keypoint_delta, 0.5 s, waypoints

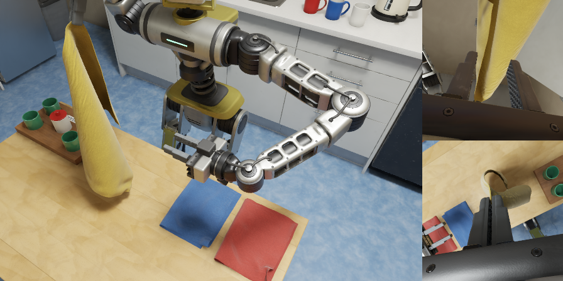R -281 318 657, -30 91 -29, -68 1 73, 2. L -87 590 551, -86 3 51, -51 0 -86, 36. Base. Camera 1691, 1 72 69, 100 -1 0

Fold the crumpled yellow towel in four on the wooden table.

R509511522491480466493480454 L500500500 B500500500
